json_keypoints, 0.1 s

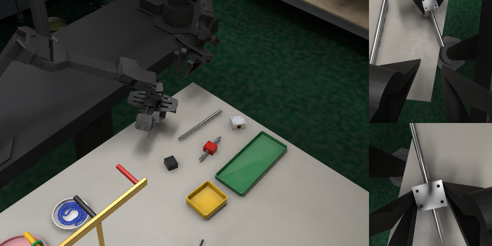R 354 -20 27, -11 26 -96, 90 44 2, 33. L 346 125 118, -6 -38 -92, -99 14 1, 30. Camera 976 -759 989, -40 58 -71, 79 61 6
{"right": {"points": [367.2, -51.1, 142.5, 330.0, -31.1, 27.1, 377.7, -7.9, 27.9]}, "left": {"points": [353.3, 170.6, 228.5, 321.2, 128.2, 118.1, 370.8, 121.1, 117.7]}}

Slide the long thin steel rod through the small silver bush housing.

{"right": {"points": [373.3, -46.0, 142.0, 336.5, -31.7, 26.6, 370.2, -4.9, 27.3]}, "left": {"points": [352.8, 171.3, 229.0, 320.7, 128.9, 118.6, 370.2, 121.9, 118.2]}}
